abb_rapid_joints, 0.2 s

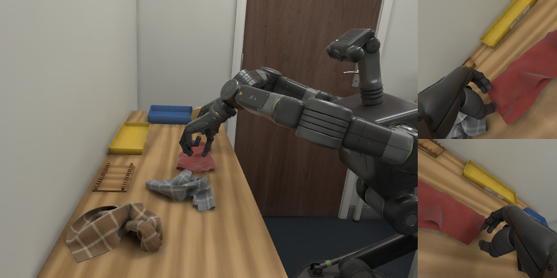R joints 128 47 -96 110 -114 85 -102, 595 -203 864, 5 -1 -100, 97 -25 5, 22, tips 15 28 124, 24 66 126, 6 65 125, -10 40 66, -22 39 60. L joints 126 20 -98 86 76 -66 57, 648 8 860, 2 0 -100, -97 25 -2, 26, tips 15 -26 124, 23 -67 125, 6 -68 125, -10 -40 66, -21 -39 59. Torso joints 99. Base. Camera 710 984 1231, -9 -94 -32, -100 8 6
T_ROB_R: MoveAbsJ [127.5,46.8,-95.7,110.2,-113.8,84.8,-101.9], vmax, fine, tool0;
T_ROB_R: g_MoveTo 22.1;
T_ROB_R: Set_thumb [14.9,28.2,124.5];
T_ROB_R: Set_index [24.0,65.6,125.5];
T_ROB_R: Set_middle [6.2,65.1,125.4];
T_ROB_R: Set_ring [-9.9,40.0,66.3];
T_ROB_R: Set_little [-21.6,39.0,59.9];
T_ROB_L: MoveAbsJ [126.4,19.8,-98.1,86.0,75.9,-66.4,57.0], vmax, fine, tool0;
T_ROB_L: g_MoveTo 26.2;
T_ROB_L: Set_thumb [15.3,-26.0,124.2];
T_ROB_L: Set_index [23.5,-66.9,125.2];
T_ROB_L: Set_middle [6.1,-67.5,125.1];
T_ROB_L: Set_ring [-9.9,-40.4,65.8];
T_ROB_L: Set_little [-21.3,-39.4,59.4];
Set_torso [98.5];
Set_base [0.0,0.0,0.0];

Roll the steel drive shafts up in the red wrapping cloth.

T_ROB_R: MoveAbsJ [125.4,43.6,-96.3,107.8,-114.3,84.8,-99.5], vmax, fine, tool0;
T_ROB_R: g_MoveTo 22.3;
T_ROB_R: Set_thumb [14.7,28.0,125.0];
T_ROB_R: Set_index [24.0,65.7,125.6];
T_ROB_R: Set_ring [-9.9,40.0,66.4];
T_ROB_R: Set_little [-20.8,39.1,59.3];
T_ROB_L: MoveAbsJ [124.4,20.5,-98.4,84.5,75.7,-64.3,54.2], vmax, fine, tool0;
T_ROB_L: g_MoveTo 27.7;
T_ROB_L: Set_thumb [15.3,-26.3,124.0];
T_ROB_L: Set_index [23.9,-67.6,125.6];
T_ROB_L: Set_middle [6.1,-67.3,125.0];
T_ROB_L: Set_ring [-9.9,-41.0,66.2];
T_ROB_L: Set_little [-21.1,-39.6,59.3];
Set_base [0.0,0.2,0.0];
